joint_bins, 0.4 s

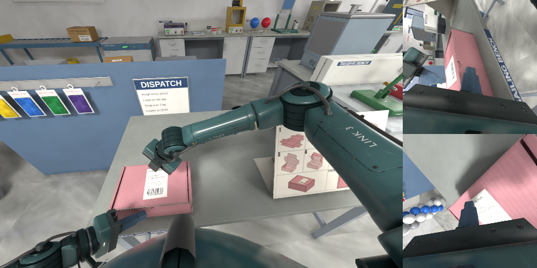R joints 90 7 -110 94 -113 44 -48, 451 123 909, 28 44 -85, -46 -72 -52, 0. L joints -13 74 -41 131 -21 -3 -30, 304 155 865, 52 -72 -45, -26 36 -89, 0. Torso joints 424. Base. Head -6 42. Camera 113 -9 1359, 74 -8 -67, -11 -99 0

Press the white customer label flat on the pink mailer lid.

121 125 122 118 125 120 126 0 129 125 126 124 127 130 127 1 132 128 128 128 128 128
